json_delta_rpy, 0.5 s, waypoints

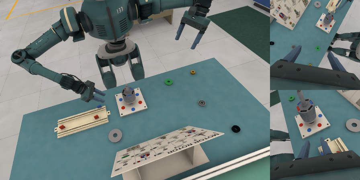R 399 -171 916, 15 63 -77, 97 -24 0, 36. L 412 302 1159, 13 -40 -91, -95 -31 0, 90. Base. Camera 935 -53 1591, -61 9 -79, 28 95 -11

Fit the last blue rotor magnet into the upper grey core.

{"right": {"position": {"x": 1.8, "y": -49.1, "z": -27.5}, "rotation": {"roll": 0.2, "pitch": -0.7, "yaw": 14.0}}, "left": {"position": {"x": 0.0, "y": -0.5, "z": -0.2}, "rotation": {"roll": -0.3, "pitch": 0.0, "yaw": 0.1}, "grip": 0.81}, "base": {"forward": -0.4, "left": 0.1, "turn_left": 0.0}}
